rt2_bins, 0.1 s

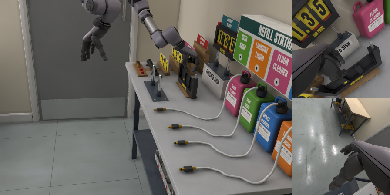R 522 16 1024, 22 9 -97, -74 -63 -23, 96, tips 15 -12 123, 26 105 124, 5 106 125, -16 106 122, -40 102 103. L 393 560 885, 2 9 -100, -22 -97 -9, 17, tips 15 -31 124, 22 -63 125, 5 -63 126, -11 -40 66, -27 -38 60. Base. Camera 1720 -200 1453, -83 32 -45, 33 94 6

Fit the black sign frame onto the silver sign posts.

0 128 128 128 128 128 128 0 128 128 128 128 128 128 128 128 128 128 128 128 128 128 128 127 127 123 128 128 128 209 128 128 128 128 128 128 128 128 128 128 128 128 128 128 128 128 128 128
